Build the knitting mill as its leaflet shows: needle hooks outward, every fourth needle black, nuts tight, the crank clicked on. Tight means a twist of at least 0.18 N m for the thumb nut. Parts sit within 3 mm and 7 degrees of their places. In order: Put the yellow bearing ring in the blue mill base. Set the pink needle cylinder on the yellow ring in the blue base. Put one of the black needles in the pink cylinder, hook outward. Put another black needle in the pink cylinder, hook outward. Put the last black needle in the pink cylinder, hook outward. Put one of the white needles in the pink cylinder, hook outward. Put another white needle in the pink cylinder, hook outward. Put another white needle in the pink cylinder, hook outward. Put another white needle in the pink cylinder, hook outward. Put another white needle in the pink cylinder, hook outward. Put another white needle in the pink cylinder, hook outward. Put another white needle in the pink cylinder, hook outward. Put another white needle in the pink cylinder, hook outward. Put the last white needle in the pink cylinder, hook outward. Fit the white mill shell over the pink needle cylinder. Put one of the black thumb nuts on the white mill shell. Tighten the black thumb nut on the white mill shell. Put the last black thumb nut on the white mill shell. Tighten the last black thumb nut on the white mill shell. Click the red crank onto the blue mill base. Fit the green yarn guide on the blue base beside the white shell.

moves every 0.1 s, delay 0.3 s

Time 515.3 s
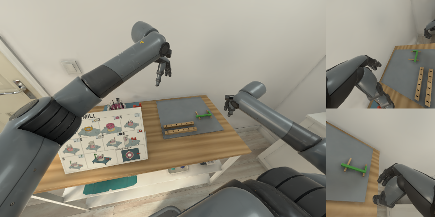C542 R621617357503599490536508593038t517520624i526574625m506574625r487540567e625577249 L524565376500600500443500418096t517513622i529394623m506393625r482393621e449546296 E485542

hold
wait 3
Rt500499500i500502500m500499499
Rt500491501i501510501m500488493
Rt500480501i502521501m500478478
Rt500472499i502525500m500474461
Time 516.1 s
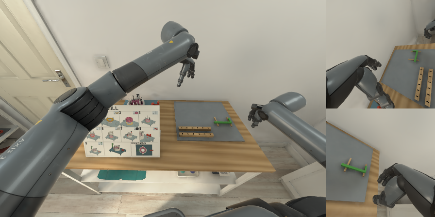C542 R628617350502599490541508591038t517520624i526574625m506573625r487540567e626577242 L532565375500600500439500421096t517513622i529394623m506393625r482393621e453546299 E488542

Rt500476497i502521497m500484463
Rm500493474
Rm500497491
Rm500499495
hold
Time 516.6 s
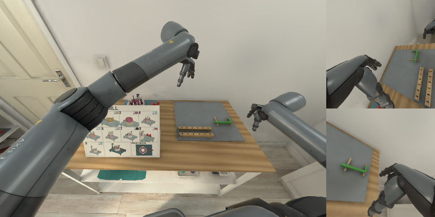C542 R628617350502599490541508591069t517489622i529604624m506545580r487540567e626577242 L532565375500600500439500421096t517513622i529394623m506393625r482393621e453546299 E488542

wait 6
Lm500507500r500502500
Lm500533495r502520501
Lm500555474r504551488
Li500501500m500551458r505562459
Lm500529461r503543450
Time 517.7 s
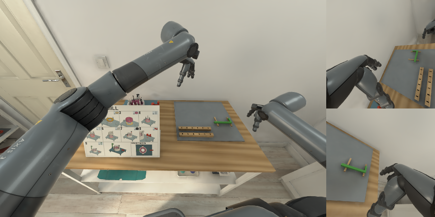C542 R628617350502599490541508591071t517487622i529605623m506544575r487540567e626577242 L532565375500600500439500421096t517513622i529394623m506398625r482395621e453546299 E488542

hold
Lm500503492r500502485
Lm500501494r500501494
Lm500500496r500500495
hold
